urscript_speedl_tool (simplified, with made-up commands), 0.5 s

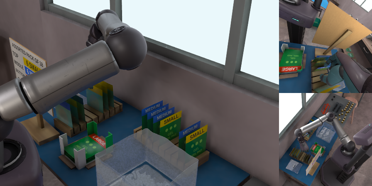R -187 535 1035, 12 99 -5, -98 10 -18, 14, tips 15 26 124, 15 68 125, 7 43 74, -10 40 66, -21 39 59. Base. Camera 707, 0 48 88, 100 -1 0

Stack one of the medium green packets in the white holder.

speedl(in_tool([-0.017, 0.036, -0.001, -0.03, -0.13, -0.73]), a=5)
rq_move(216)
set_thumb([0.000, 0.000, 0.000])
set_index([0.000, 0.000, 0.000])
set_middle([0.000, 0.000, 0.000])
set_ring([0.000, 0.000, 0.000])
set_little([0.000, 0.000, 0.000])
set_base([0.000, 0.000, 0.000])
